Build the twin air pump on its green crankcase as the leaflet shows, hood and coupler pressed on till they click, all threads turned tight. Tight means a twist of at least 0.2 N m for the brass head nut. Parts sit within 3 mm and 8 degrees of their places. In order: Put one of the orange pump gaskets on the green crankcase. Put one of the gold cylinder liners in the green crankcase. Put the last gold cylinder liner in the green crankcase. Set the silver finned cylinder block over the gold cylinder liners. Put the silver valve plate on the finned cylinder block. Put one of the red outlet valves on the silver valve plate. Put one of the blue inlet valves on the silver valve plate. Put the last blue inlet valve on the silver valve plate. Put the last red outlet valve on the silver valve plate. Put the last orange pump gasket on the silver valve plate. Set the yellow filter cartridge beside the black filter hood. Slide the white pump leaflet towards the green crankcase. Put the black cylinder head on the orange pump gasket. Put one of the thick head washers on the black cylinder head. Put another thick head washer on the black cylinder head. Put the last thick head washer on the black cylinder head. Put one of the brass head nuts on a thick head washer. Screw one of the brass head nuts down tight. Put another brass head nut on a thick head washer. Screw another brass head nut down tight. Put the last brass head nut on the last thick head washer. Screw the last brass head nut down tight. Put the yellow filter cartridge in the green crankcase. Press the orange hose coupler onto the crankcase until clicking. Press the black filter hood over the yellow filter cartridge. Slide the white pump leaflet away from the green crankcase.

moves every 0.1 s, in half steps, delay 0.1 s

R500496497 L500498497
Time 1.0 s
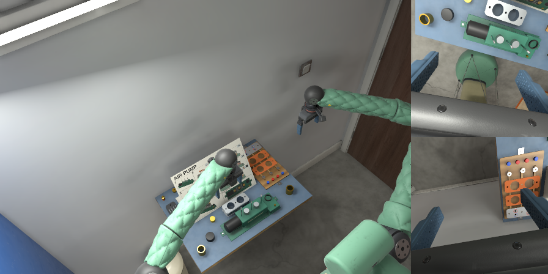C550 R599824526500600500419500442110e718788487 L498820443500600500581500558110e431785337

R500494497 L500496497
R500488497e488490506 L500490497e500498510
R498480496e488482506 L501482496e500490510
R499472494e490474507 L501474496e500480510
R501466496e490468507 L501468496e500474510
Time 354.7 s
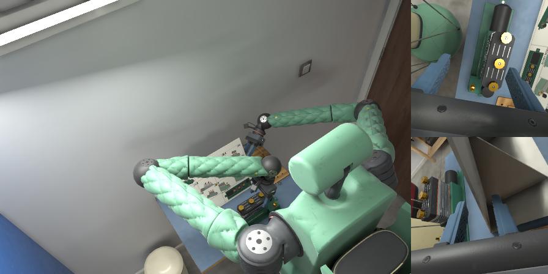C550 R522868522445550432454550574041e668803525 L530844441477596486447500585079e421769433

R545440537
R545442530501500498518
R534452521
R520468513
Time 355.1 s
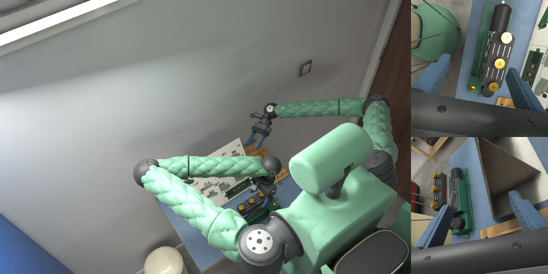C550 R532857530445550433454549574080e676797525 L530844441477596486447500585079e421769433

R508484506
hold
hold
hold
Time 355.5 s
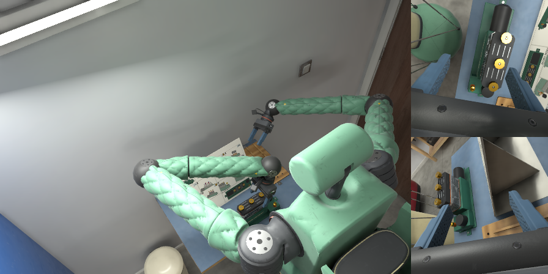C550 R533854531446550433454549574080e678794524 L530844441477596486447500585079e421769433

hold
hold
hold
hold
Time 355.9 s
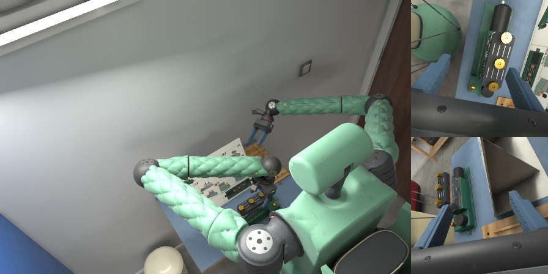C550 R533854531446550433454549574080e678794524 L530844441477596486447500585079e421769433

hold
hold
hold
hold
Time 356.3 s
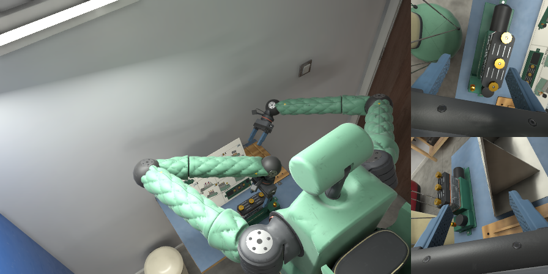C550 R533854531446550433454549574080e678794524 L530844441477596486447500585079e421769433

done
